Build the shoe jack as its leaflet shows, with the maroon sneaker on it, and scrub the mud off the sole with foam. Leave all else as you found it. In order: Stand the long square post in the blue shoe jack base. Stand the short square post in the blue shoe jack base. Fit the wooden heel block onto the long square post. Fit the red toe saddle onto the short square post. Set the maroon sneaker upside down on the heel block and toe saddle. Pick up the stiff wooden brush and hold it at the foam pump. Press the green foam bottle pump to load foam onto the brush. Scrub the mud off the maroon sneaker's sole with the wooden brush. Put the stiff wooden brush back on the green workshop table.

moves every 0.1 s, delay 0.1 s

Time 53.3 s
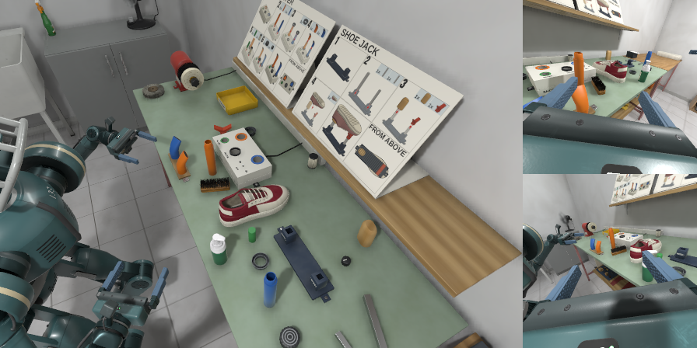C546 R426682346518507598598495483110e373739285 L395697470593508464463509407110e290734458

hold
R500497500 L500497500
R500490500e500491500 L500490500e500491501
R500482500e500482500 L500482500e500482500
R500476500e501476500 L500476500e500477501
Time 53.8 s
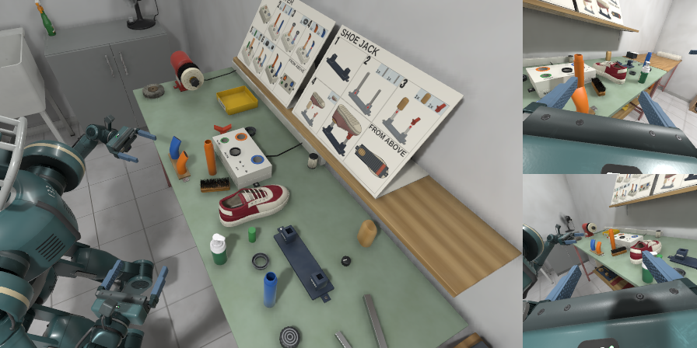C546 R426677346518507598598495483110e374735285 L395692470593508464463509407110e290731458

R500475500e502476499 L500475500e500477503
R500476500e502477499 L500476500e500478502
R500482500e498480501 L500482500e500480497
R500491500e495488502 L500491500e499486494
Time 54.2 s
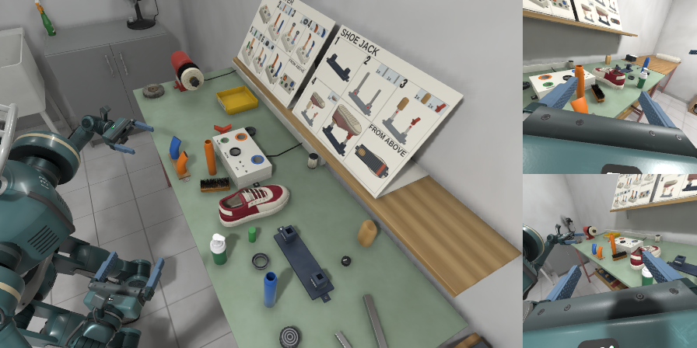C546 R426668346518507598598495483110e374726284 L395683470593508464463509407110e290721459

hold
hold
hold
hold
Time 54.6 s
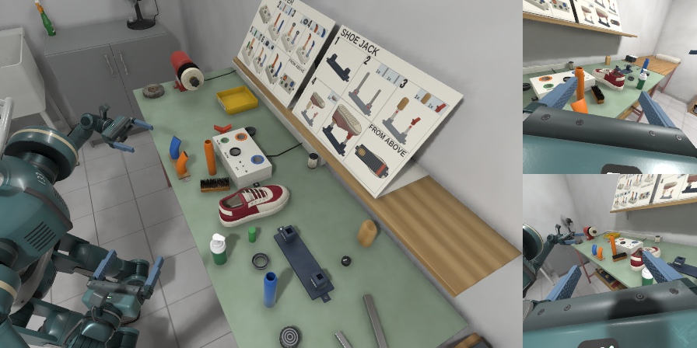C546 R426667346518507598598495483110e373725285 L395682470593508464463509407110e290720458

R502501500499500500460
R505505501497501501460
R510510502493501502460
R514514503490502503460
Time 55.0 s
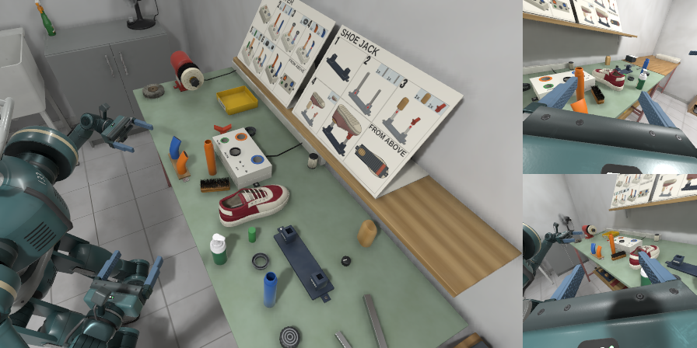C546 R428669346518512598598496482088e374724284 L395682470593508464463509407110e290720458

R519519503488503504460
R521522504486503505500
R521520503486503504500
R517517502489502503500
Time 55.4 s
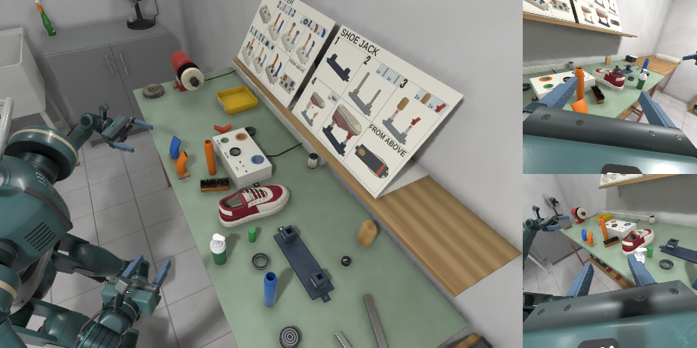C546 R435677348520529593598498479057e378720280 L395682470593508464463509407110e290720458

R511512501492502502500
R507507501495501502500
R504503501
hold
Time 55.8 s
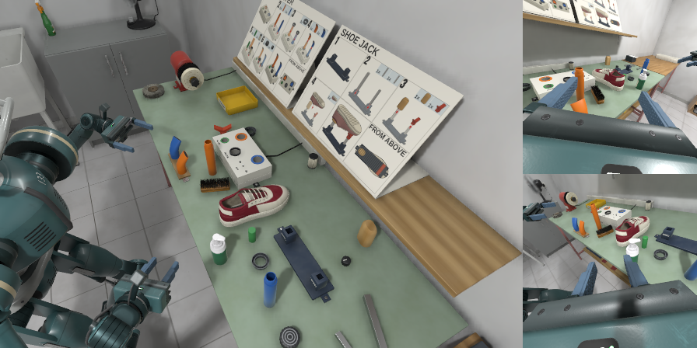C546 R439681348521539589597499478048e382716279 L395682470593508464463509407110e290720458

R500500500
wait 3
B502499501
B507495505
B515490510
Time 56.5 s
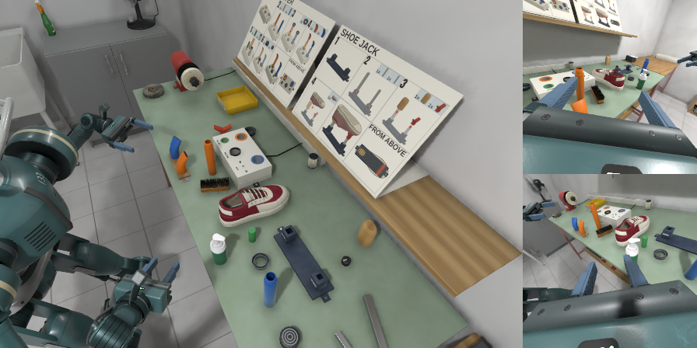C546 R440681348521539589597499478048e383716278 L395682470593507464464509407110e291720457

B524485516
B532480521
B539475526
B545471530
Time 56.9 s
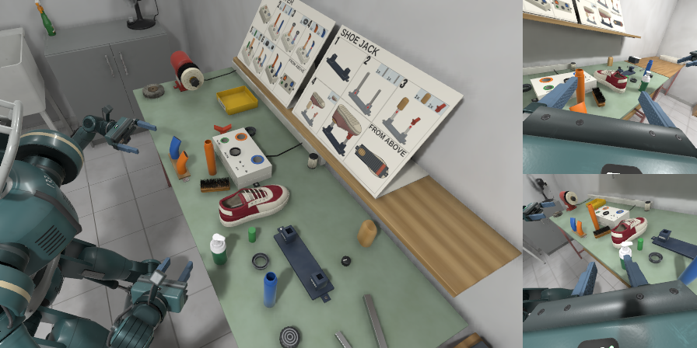C546 R450681348517539590598499482048e395716276 L400682468594507468467509406110e296720451

B550469534
B554467536
B557465538
B559464539
